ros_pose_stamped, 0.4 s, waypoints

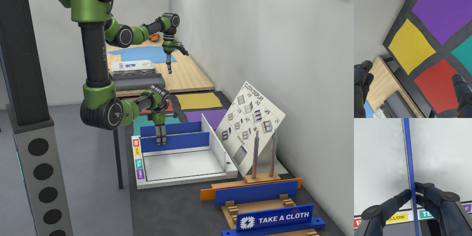R 379 7 92, 1 -9 -100, -34 -94 8, 0, tips 0 -9 144, 12 7 147, -12 7 146. L 714 438 294, 48 15 -87, -82 -27 -50, 126, tips 0 75 145, 12 -74 147, -12 -74 147. Base. Camera -207 -1196 795, 44 80 -41, 87 -49 -2
right_pose: {position: {x: 0.3793, y: 0.0066, z: 0.0923}, orientation: {x: 0.984, y: -0.170, z: 0.014, w: 0.043}}
right_gripper: {position: 0.0000}
right_thumb: {thumb_x: 0.0000, thumb_y: -0.0089, thumb_z: 0.1445}
right_index: {index_x: 0.0115, index_y: 0.0069, index_z: 0.1465}
right_middle: {middle_x: -0.0115, middle_y: 0.0069, middle_z: 0.1464}
left_pose: {position: {x: 0.7142, y: 0.4382, z: 0.2939}, orientation: {x: -0.782, y: 0.567, z: -0.152, w: 0.209}}
left_gripper: {position: 0.1261}
left_thumb: {thumb_x: 0.0000, thumb_y: 0.0752, thumb_z: 0.1454}
left_index: {index_x: 0.0115, index_y: -0.0741, index_z: 0.1465}
left_middle: {middle_x: -0.0115, middle_y: -0.0741, middle_z: 0.1465}
base: {forward: 0.0000, left: 0.0000, turn_left: 0.000}

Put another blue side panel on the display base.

right_pose: {position: {x: 0.3807, y: 0.0085, z: 0.0842}, orientation: {x: 0.985, y: -0.169, z: 0.016, w: 0.042}}
right_thumb: {thumb_x: 0.0000, thumb_y: 0.0111, thumb_z: 0.1335}
right_index: {index_x: 0.0115, index_y: -0.0138, index_z: 0.1348}
right_middle: {middle_x: -0.0115, middle_y: -0.0108, middle_z: 0.1377}
left_pose: {position: {x: 0.7141, y: 0.4380, z: 0.2941}, orientation: {x: -0.782, y: 0.567, z: -0.152, w: 0.209}}
